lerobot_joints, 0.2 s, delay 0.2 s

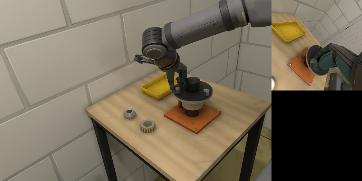R joints -17 24 11 88 -38 87 123, 473 87 127, 0 0 -100, 6 -100 0, 9, tips 13 24 104, 13 55 106, 6 36 62. Torso joints 449. Base. Camera 67 562 504, 69 -52 -51, -65 -75 -12
{"j1.pos": -16.9, "j2.pos": 23.9, "j3.pos": 11.4, "j4.pos": 87.6, "j5.pos": -37.7, "j6.pos": 87.4, "j7.pos": 122.7, "grip.pos": 12, "thumb_x.pos": 12.9, "thumb_y.pos": 24.0, "thumb_z.pos": 104.5, "index_x.pos": 12.9, "index_y.pos": 55.3, "index_z.pos": 105.8, "middle_x.pos": 5.5, "middle_y.pos": 36.5, "middle_z.pos": 61.7, "t1.pos": 449.3, "forward.pos": 0.0, "left.pos": 0.0, "turn_left.pos": 0.0}

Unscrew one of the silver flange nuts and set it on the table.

{"j1.pos": -15.7, "j2.pos": 19.2, "j3.pos": 12.4, "j4.pos": 94.5, "j5.pos": -40.6, "j6.pos": 79.8, "j7.pos": 114.8, "grip.pos": 4, "thumb_x.pos": 13.0, "thumb_y.pos": 29.3, "thumb_z.pos": 104.5, "index_x.pos": 13.2, "index_y.pos": 51.0, "index_z.pos": 104.5, "middle_x.pos": 5.6, "middle_y.pos": 37.0, "middle_z.pos": 62.4, "t1.pos": 449.2, "forward.pos": -0.1, "left.pos": 0.1, "turn_left.pos": 0.0}
